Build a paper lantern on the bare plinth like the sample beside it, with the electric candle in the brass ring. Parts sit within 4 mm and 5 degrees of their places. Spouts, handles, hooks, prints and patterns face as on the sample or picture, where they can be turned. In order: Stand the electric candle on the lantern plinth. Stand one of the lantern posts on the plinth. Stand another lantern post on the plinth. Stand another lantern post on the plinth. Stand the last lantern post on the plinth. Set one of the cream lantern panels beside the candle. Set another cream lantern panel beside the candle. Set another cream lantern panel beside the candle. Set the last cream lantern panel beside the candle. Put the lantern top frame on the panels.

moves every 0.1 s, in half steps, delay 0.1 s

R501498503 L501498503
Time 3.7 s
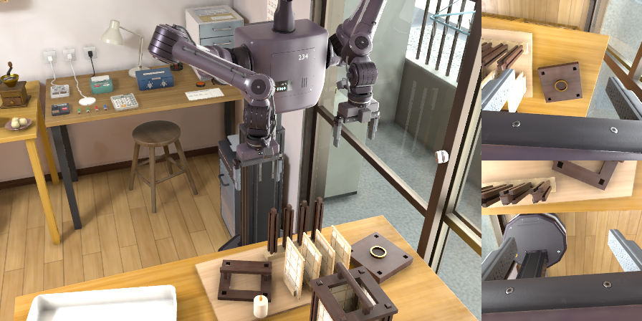C532 R507702540500600500407500464110e446610577 L580686571500600500593500535110e605582641

B501498497
B503494489
B506488478
L496500500 B509482466
B512475456
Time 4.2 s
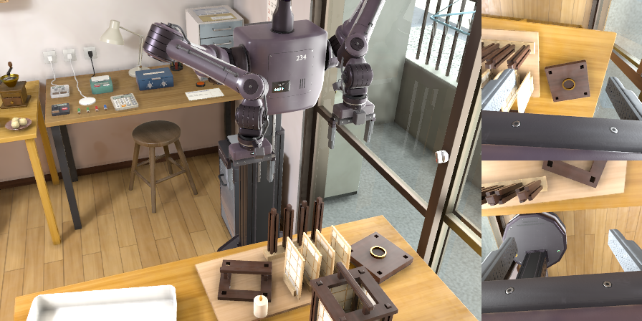C532 R496702538500600500405500470110e437610578 L572686565500600500596500530110e600582632

B515470447
B517466440
B517463434
B518460429
B519458425
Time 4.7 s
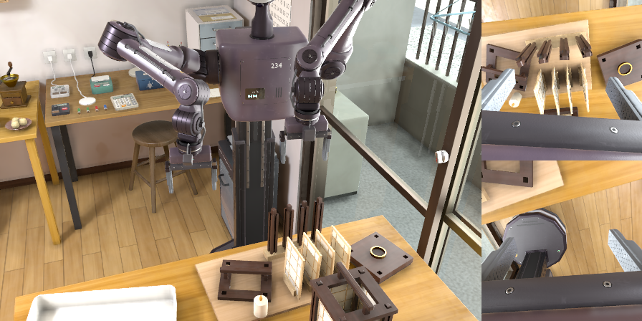C532 R450702534500600500400500493110e402610588 L530686542500600500600500506110e574582602

B519457423
B519457423
B519458425
B519459427
B517462432
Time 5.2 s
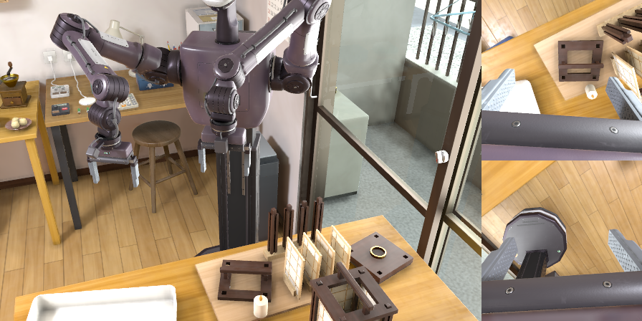C532 R395702545500600500403500522110e365610611 L473686530500600500597500477110e533582574

B516466439
B514471447
B512476456
B509481465
B507486475
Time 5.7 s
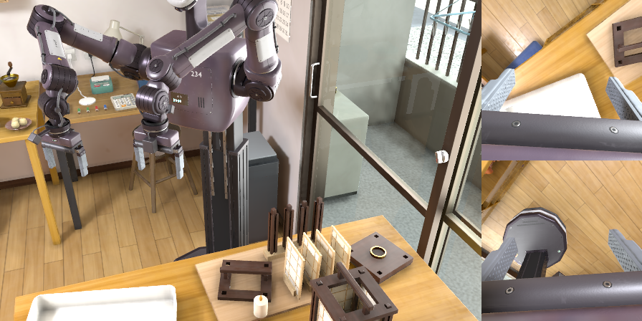C532 R361702562500600500409500541110e345610631 L435686531500600500591500459110e503582563

B504493486
hold
hold
hold
hold
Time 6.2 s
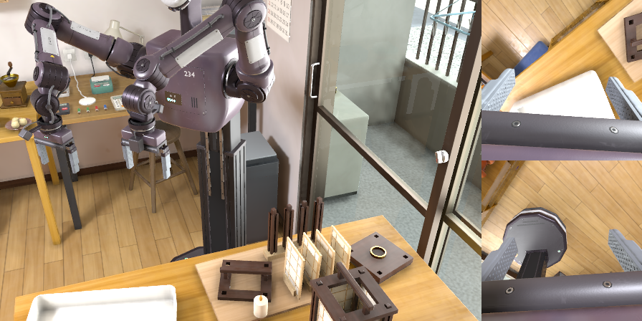C532 R359702564500600500410500543110e343610634 L432686532500600500590500457110e499582562

hold
R499500502 L517508491500492500460
L541516475500482500460
L564524460500472500460e534516468
L578530450500466500500e551530448
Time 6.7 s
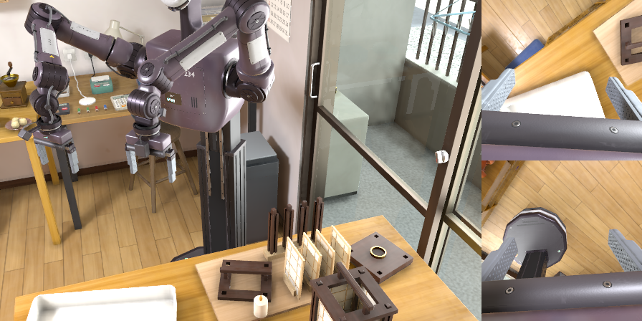C532 R358702564500600500410500543110e343610634 L438689527500600500595500468097e504584559

L582534447500464500460e563544436
R502498501 L580534446500462500473e562546445
L579534448498462499500e558546457
L579532448498462499500e553542466
L579532448500462500500e554546468
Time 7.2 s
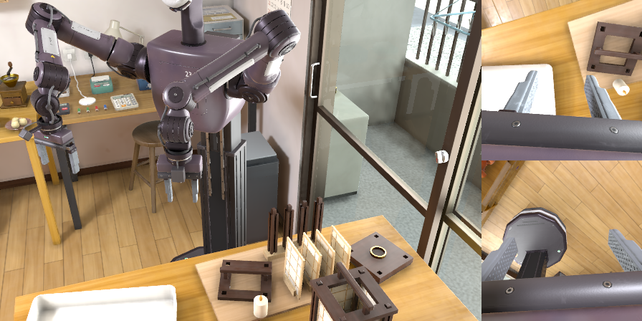C532 R358702564500600500410500543110e343610634 L460699511500600500600500504055e522595545

L581532449500462500500e553552470
L580534446498462499500e551556474
L577534447498464499500e547554478
L577534447498464499500e541550484
L578532450498462499500e536548488
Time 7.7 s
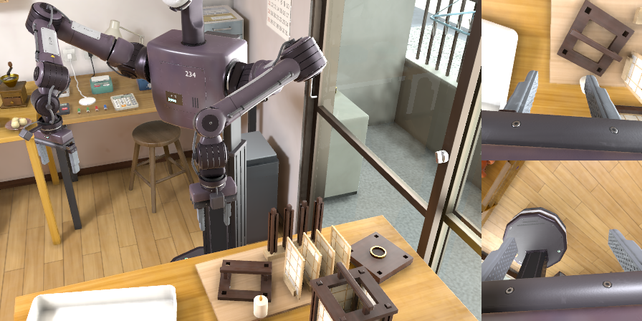C532 R358702564500600500410500543110e343610634 L482708496500600500592500539055e537610539

L575536452500462500500e532550488
L568540455500464500500e529562484
L562546459498464499500e526570482
L557554463498462499500e515558485
L547560469498462499500e505546487
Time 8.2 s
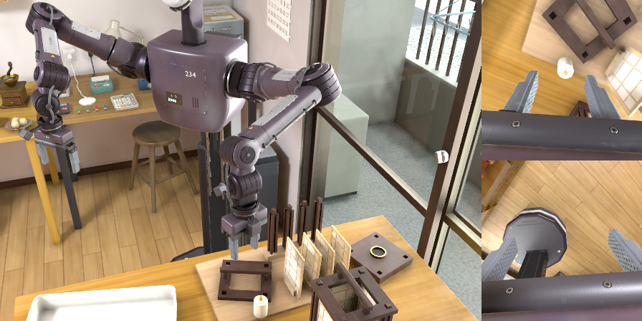C532 R358702564500600500410500543110e343610634 L500721483500600500572500569055e546626536

L537564475500462500500e501546487
L529572482500462500500e497554485
L520578488498464499500e491552483
L512568495498472499500e489536487
L504552500497480501500e490528490
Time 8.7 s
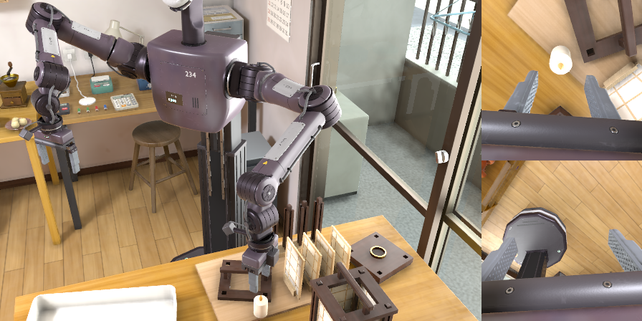C532 R358702564500600500410500543110e343610634 L508741478501600500545499589055e545639533

L499526502499488502500
hold
hold
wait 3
L500496504
L502496505
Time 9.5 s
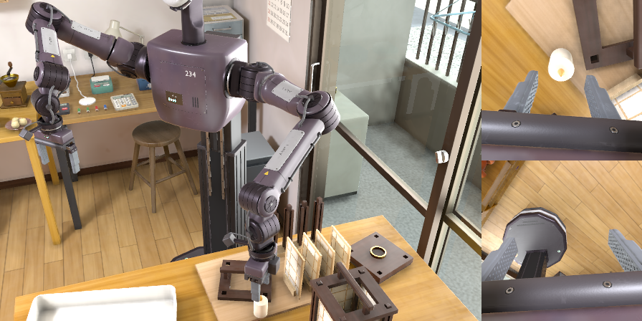C532 R358702564500600500410500543110e343609634 L507744478500600500541500591055e545641533

hold
hold
hold
L499518502
L500540500498502499500
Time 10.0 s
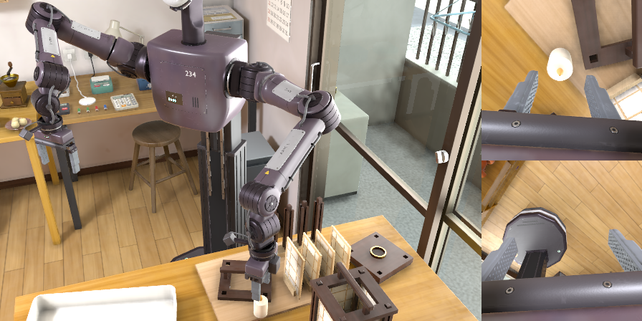C532 R358702564500600500410500543110e343609634 L508746478500600500541500591055e545641533

L500556500
L500560500
L501548503
L501530503
L500514504
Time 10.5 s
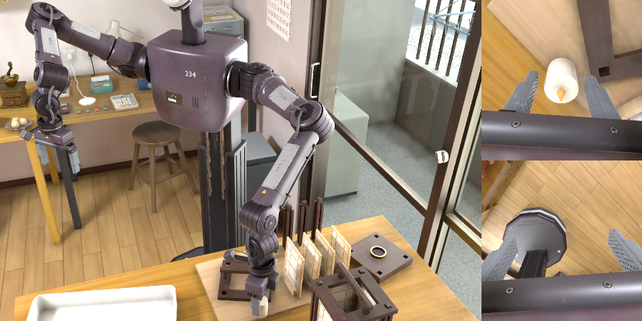C532 R358702563500600500410500543110e343609634 L508760477500600500541500591055e541647530

L499502502
hold
L501498503500500500478
L500498504
hold
hold
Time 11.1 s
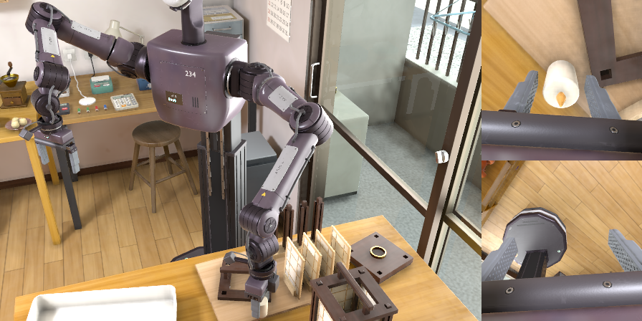C532 R358702564500600500410500543110e343609634 L508760478500600500542500591055e541647530

hold
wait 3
L501498503500500500496
hold
hold
L499474502
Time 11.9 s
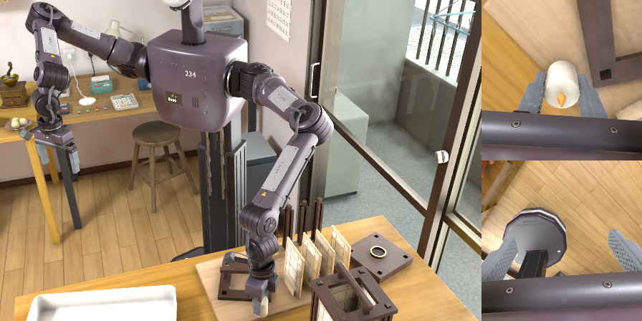C532 R358702564500600500410500543110e343609634 L508760478500600500541500591036e541647530

L499450502
L500426500497496501500
L501412503495490502500
L506402506493484505500
L515400510490476506500
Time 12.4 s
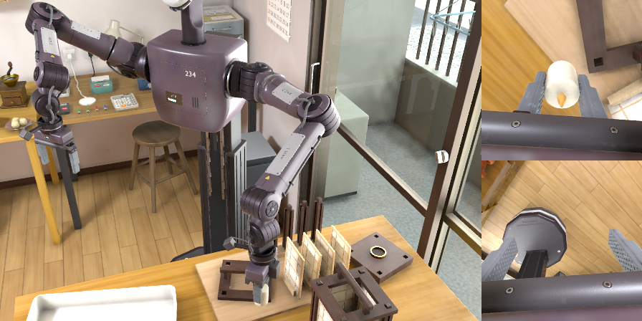C532 R358702564500600500410500543110e343609634 L508743477499600497537504593036e550640536

L528402516489472508500
L542408523489470508500
L557424534490470510500
L566442541490470510500
L573464545492472510500
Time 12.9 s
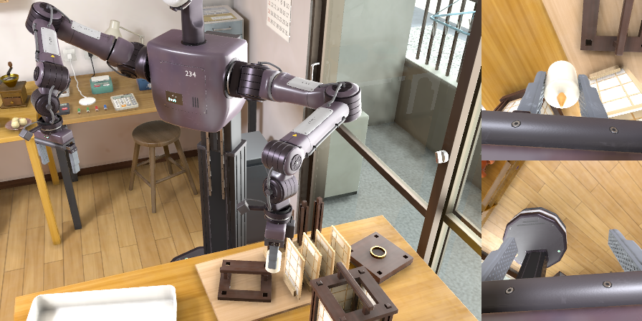C532 R358702564500600500410500543110e343610634 L519719483493599485510516598036e570644555

L573480545493476508500
L578492545493478508500
L585498549496478507500e532532586
L589502554499478506500e527508588
L590502557500478504500e521490582
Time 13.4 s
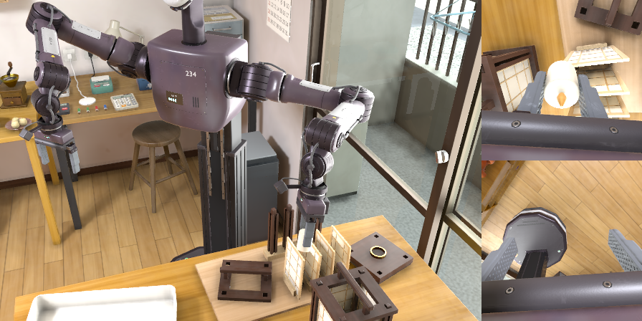C532 R358702564500600500410500543110e343610634 L542716496489597477485521597036e581654580

L588502556503478504500e514482574
L588502556505480503500e509470567
Re501500494 L589504554507478504500e506458556
L589506554509478500500e500448546
L588508556512478500500e498444533
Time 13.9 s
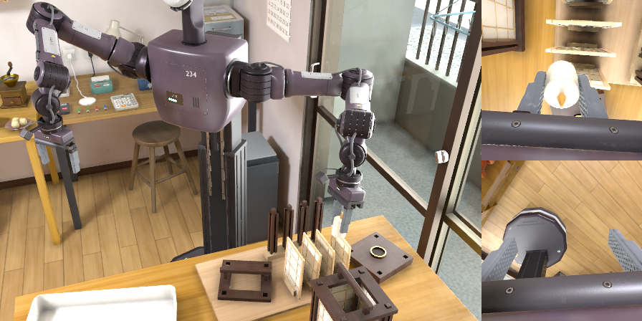C532 R358702564500600500410500543110e343610633 L567717510490597479464516592036e583645599

L587514557513476498500e494440519
L584528556514474496500e492440507
L580542554515472497500e494460494
L571556546515470497500
L558572539514470496500
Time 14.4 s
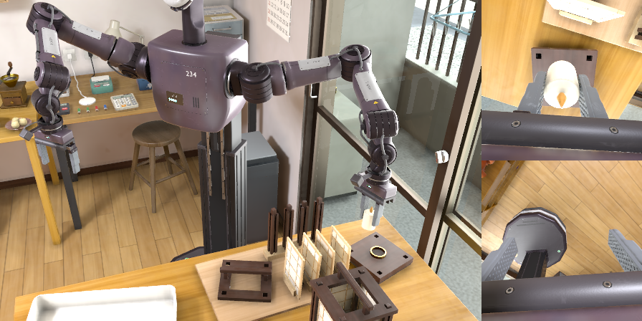C532 R358702564500600500410500543110e343610633 L590725525496599491443505582036e582633600

L544586531512472495500
L529594523510474494500e503528461
L516582513506478497500e503530463
L505560507501484498500e501522473
L502534505501492498500
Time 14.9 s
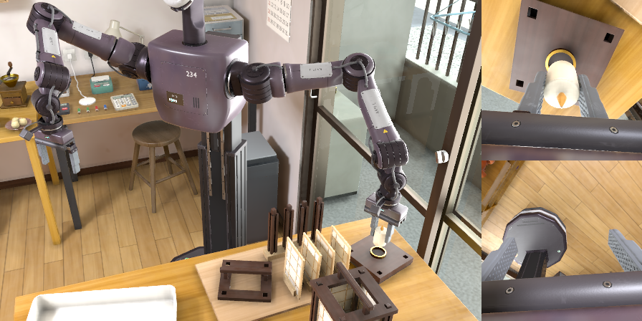C532 R358702563500600500410500543110e343610633 L600748530500600500425500566036e582639591

hold
hold
hold
hold
L497500501
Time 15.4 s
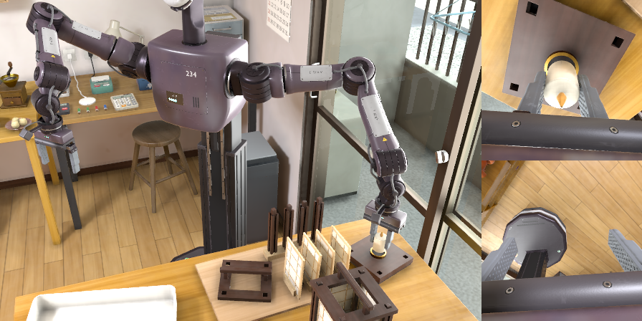C532 R358702564500600500410500543110e343610633 L600751530501600500424500565036e582640590

L497504501497500501500
L497508498
L498508499
L497508501
L499508502
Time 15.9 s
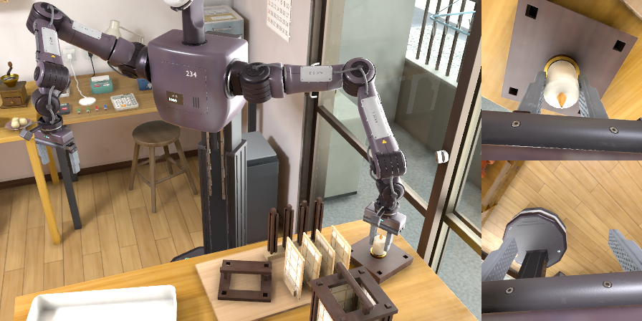C532 R358702564500600500410500543110e343610633 L600754530500600499424500565036e582640589

L499508502
L498508503
hold
L499500502
hold
hold
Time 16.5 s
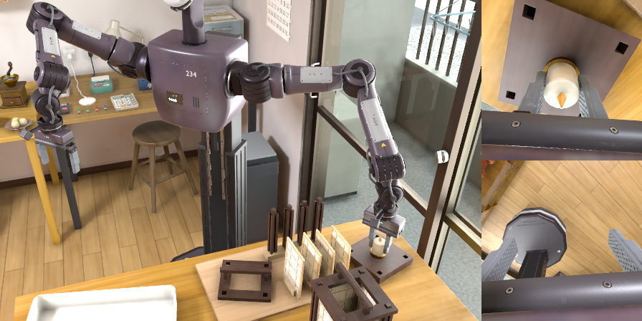C532 R358702564500600500410500543110e343610633 L599756530500600499424501565036e582641588

L499500502500500500519
hold
hold
hold
hold
hold
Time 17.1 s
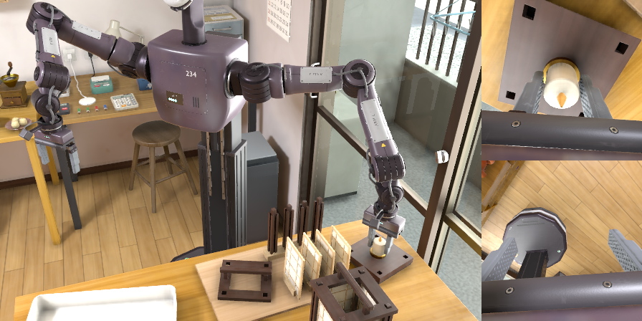C532 R358702564500600500410500543110e343610633 L599756530500600500424500565055e582641587

hold
hold
L499484502
L499460502
L500434504500494500500
L500416504499488502500e500486532
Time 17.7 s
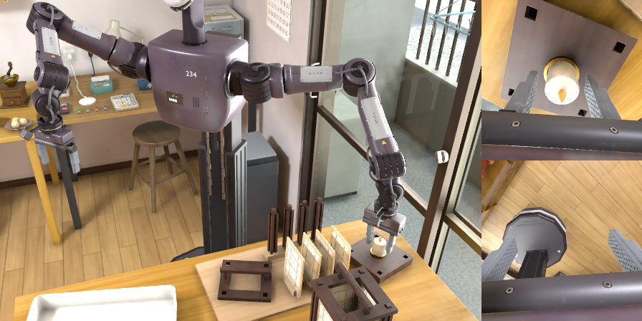C532 R358702563500600500410500543110e343610633 L599750530500600500423501564055e582638591

L492414507500478500500e500490537
L476426510500468500500e499488531
L463438514500464500478e496478528
L453448519502462501500e493464526
L443454524502462501500e490458526
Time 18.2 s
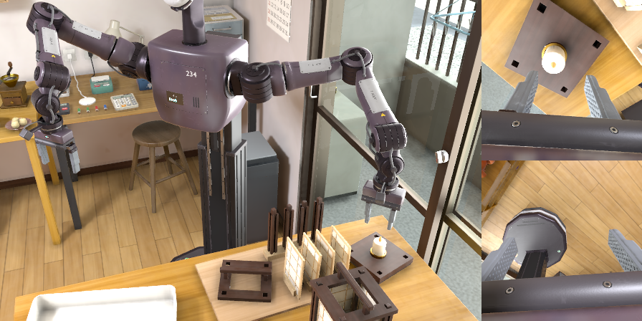C532 R358702564500600500410500543110e343610633 L594730532500600499409501542055e581632601

L438456525500462500500e490466526
L434460525499462502500e488468525
L433462527499462502500e487470523
L430464527502462501500e487468520
L430466527502462501500e488472518
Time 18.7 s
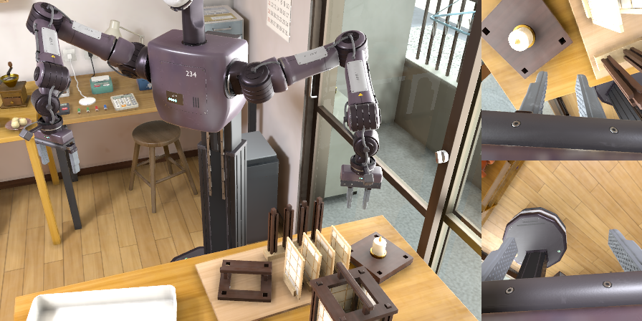C532 R358702564500600500410500543110e343610633 L576719539500600499400500507033e578623609

L433470527500462500500e486472517
L434472525500460500500e490480517
L438478525499460502500
L444488522499462502500
L458504518502466501500
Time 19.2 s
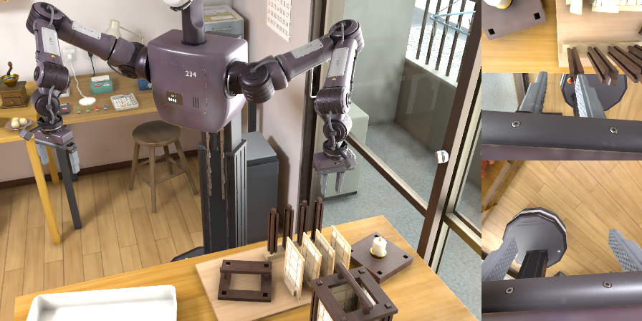C532 R358702564500600500410500543110e343610633 L558712545500600499405500470033e575619614

L476520510502474501500
L491522504500484500500
hold
L501500503499498502500
hold
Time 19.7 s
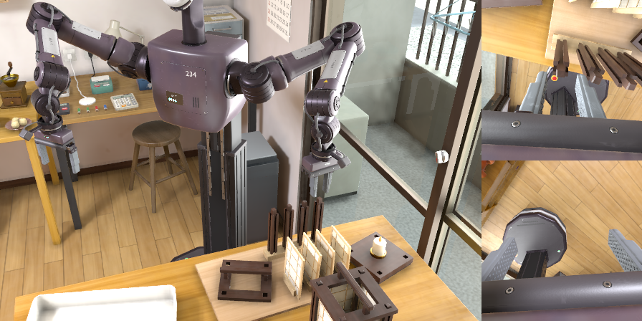C532 R358702563500600500410500543110e343610633 L554716547500600500411500454033e576620613

hold
L501524503
L502550501
L500568500
L502572501
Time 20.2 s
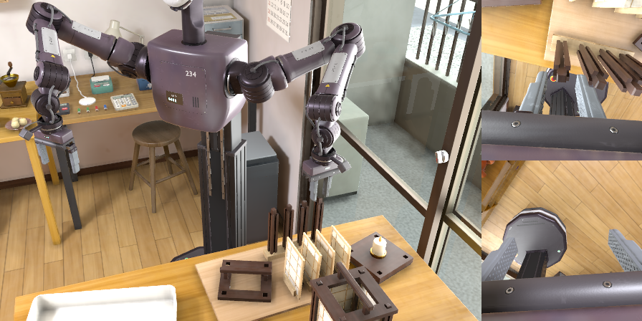C532 R358702564500600500410500543110e343610633 L554723547500600500411500454033e578622609

L501556503
L501536503e508516482
L498516503
hold
hold
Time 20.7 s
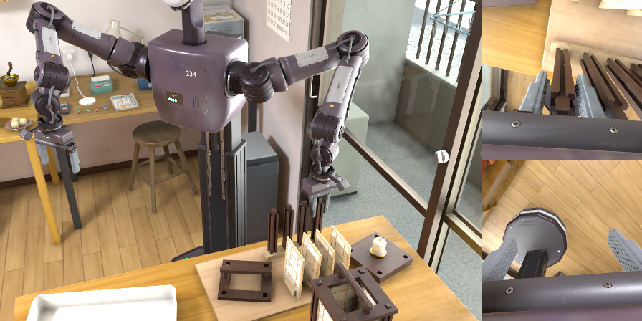C532 R358702564500600500410500543110e343610633 L554734547500600500411500454033e579625604

L501498503500500500478
hold
hold
hold
hold
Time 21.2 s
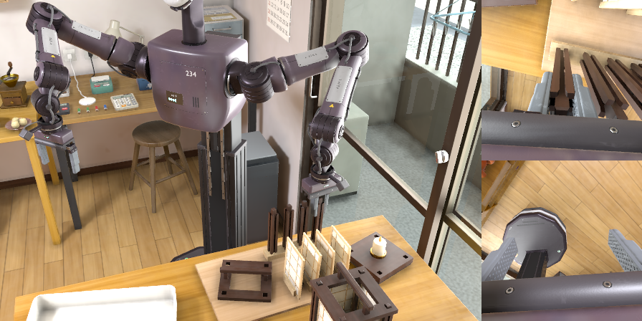C532 R358702564500600500410500543110e343610633 L554734547500600500411500454021e579625604

hold
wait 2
L499476502
L502452501
L516434504500498500500
L535428508
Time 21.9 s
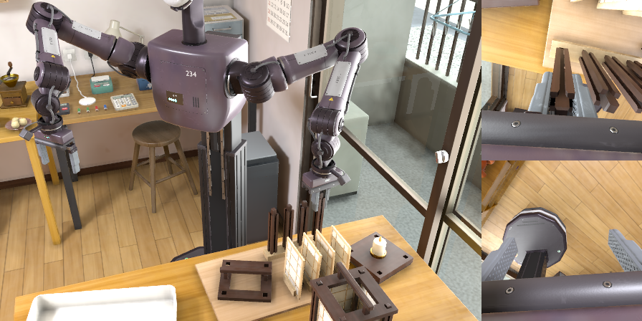C532 R358702563500600500410500543110e343610633 L556725547500600500411500454021e577622609

L563448510500496500500e485484540
L590474511500494500500e488490530
L602494513500494500500e490492517
L605504513500494500500e495492504
L604508510e501496494
